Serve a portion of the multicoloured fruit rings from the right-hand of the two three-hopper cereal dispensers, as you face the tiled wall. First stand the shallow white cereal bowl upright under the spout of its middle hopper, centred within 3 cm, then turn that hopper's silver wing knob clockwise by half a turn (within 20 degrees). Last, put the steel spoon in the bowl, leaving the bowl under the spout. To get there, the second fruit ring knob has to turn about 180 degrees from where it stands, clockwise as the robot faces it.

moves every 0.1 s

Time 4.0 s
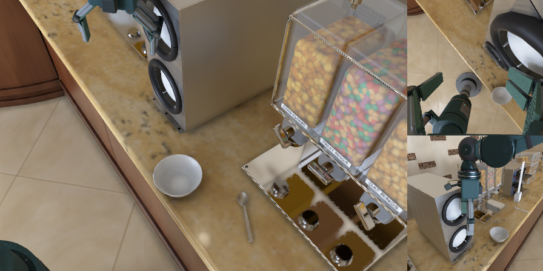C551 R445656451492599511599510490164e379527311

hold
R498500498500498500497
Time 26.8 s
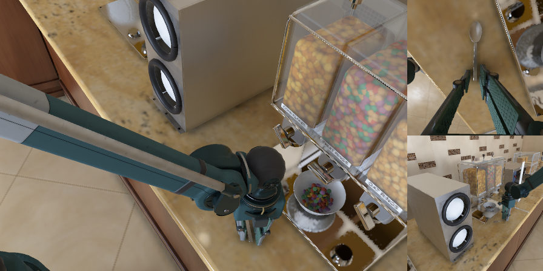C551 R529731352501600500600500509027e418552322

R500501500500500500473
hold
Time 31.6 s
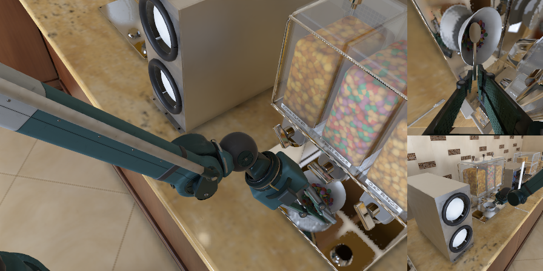C551 R571712355572568486568435534020e416552326

hold
hold
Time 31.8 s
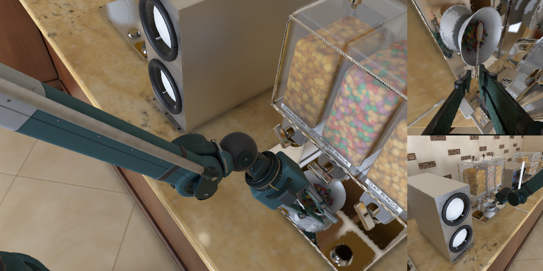C551 R571712355572568486568435534021e416552326

hold
R497497498
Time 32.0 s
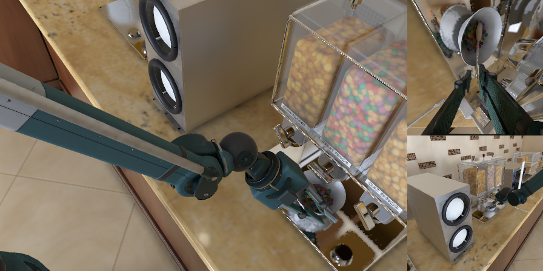C551 R571712355572568486568435534021e416552326

R493492495500500501504
R486485491501501502500
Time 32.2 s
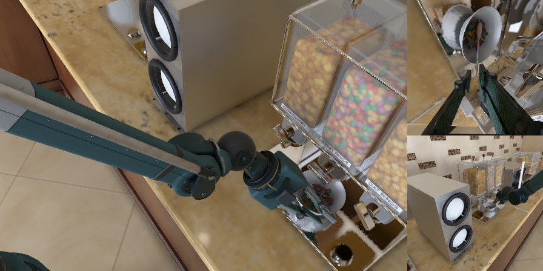C551 R569710353571569486569436533021e413551325

R481481487502502503516
R475479482504504506500
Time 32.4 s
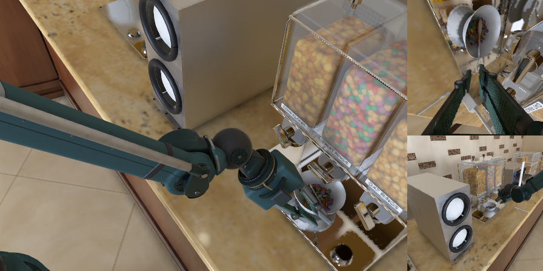C551 R564705350568572486572438531022e406549322

R472479480506507510531
R469479479508509512500
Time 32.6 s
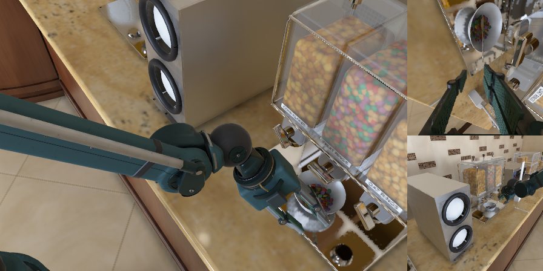C551 R557700346560579486579443523052e395548317

R469480479508509513517
R470480479508509513500
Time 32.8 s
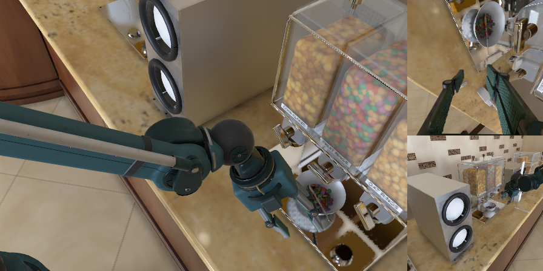C551 R550696341551585488586450513065e386547314

R472482481508509512506
R479487485506507509500
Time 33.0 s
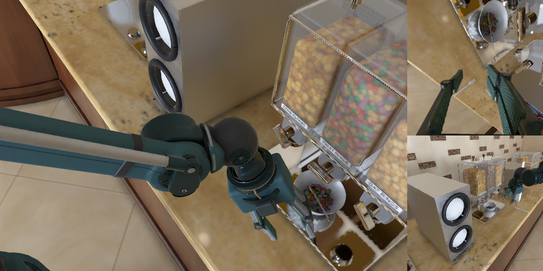C551 R545693338545589490589456506070e378547311

R488492490503505506500
R495497495501503503500
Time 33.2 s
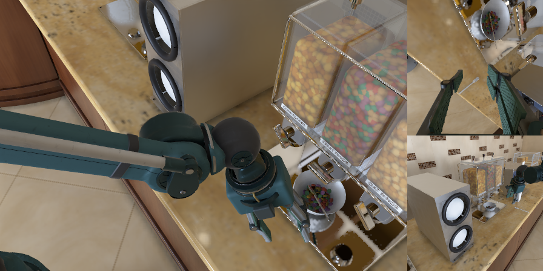C551 R542690335540591492592460501070e375547311

R499499499
R500500500
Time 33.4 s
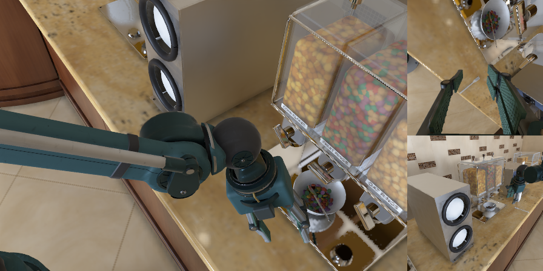C551 R541690335540591492592460501070e375547311

hold
hold
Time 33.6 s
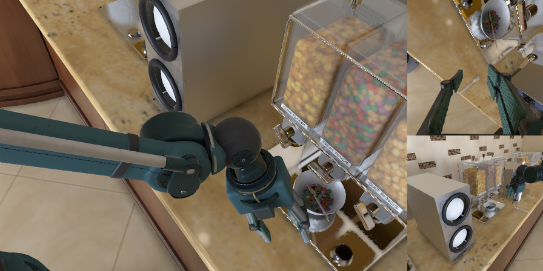C551 R541690335540591491592460501070e375547311

hold
hold
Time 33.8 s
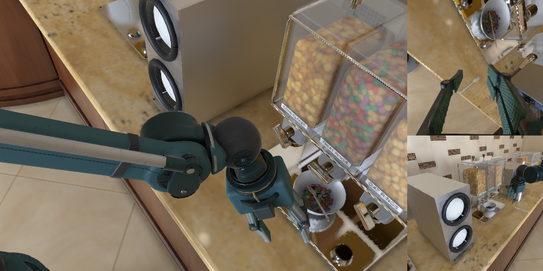C551 R541690335540591491592460501070e375547311

hold
hold
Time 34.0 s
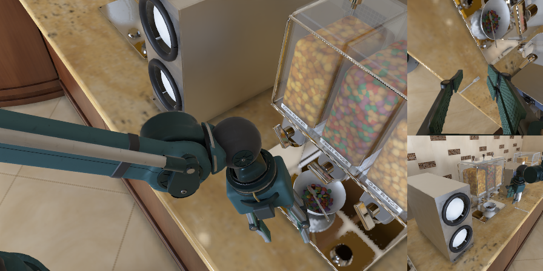C551 R541690335540591491592460501070e375547311

hold
hold
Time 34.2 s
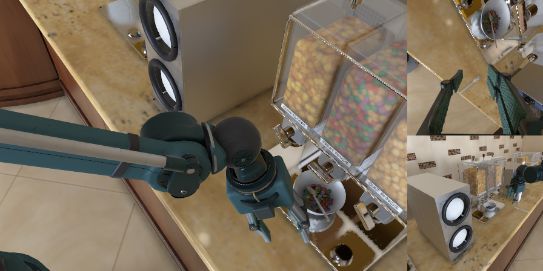C551 R541690335540591491592460501070e375547311

hold
hold
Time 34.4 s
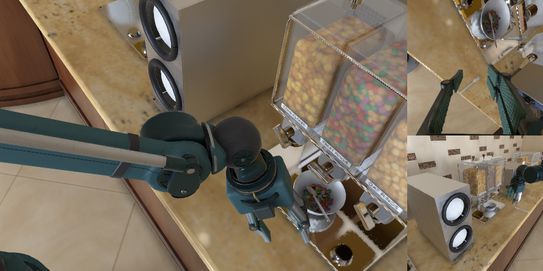C551 R541690335540591491592460501070e375547311

hold
hold
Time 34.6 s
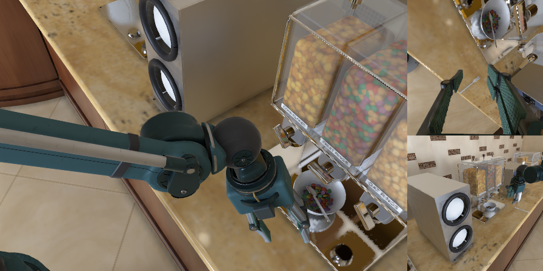C551 R541690335540591491592460501070e375547311

hold
hold
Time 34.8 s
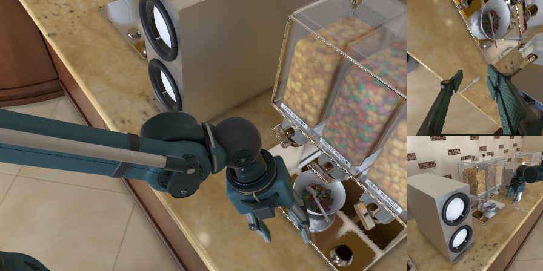C551 R541690335540591491592460501070e375547311

hold
hold
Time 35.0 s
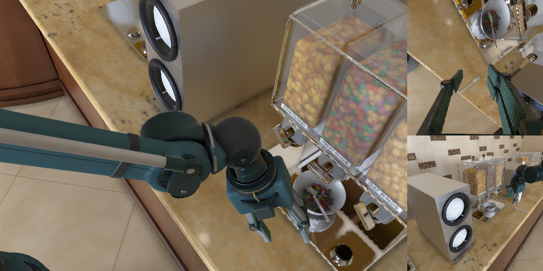C551 R541690335540591491592460501070e375547311

hold
hold
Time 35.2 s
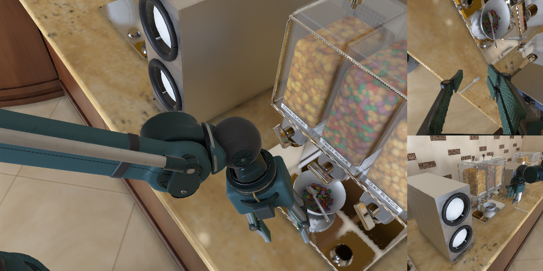C551 R541690335540591491592460501070e375547311

hold
hold
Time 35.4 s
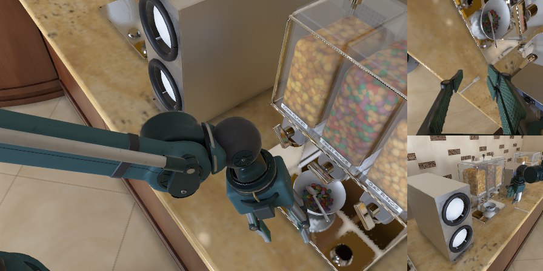C551 R541690335540591491592460501070e375547311

hold
hold
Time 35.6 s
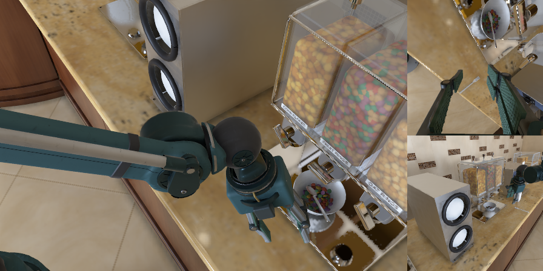C551 R541690335540591491592460501070e375547311

hold
hold
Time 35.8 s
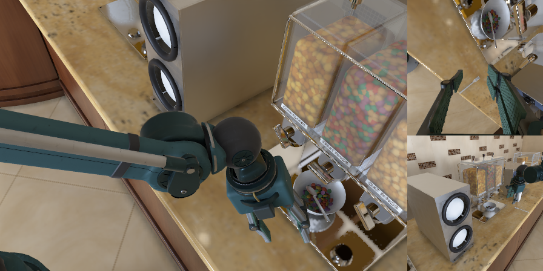C551 R541690335540591491592460501070e375547311

hold
hold
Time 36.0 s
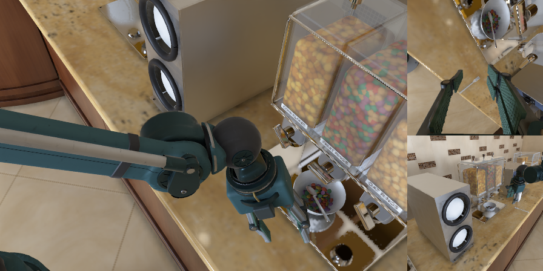C551 R541690335540591491592460501070e375547311

hold
hold
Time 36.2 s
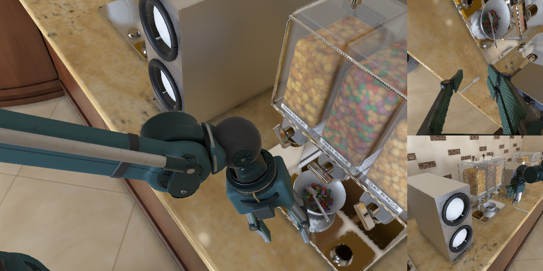C551 R541690335540591491592460501070e375547311

hold
hold
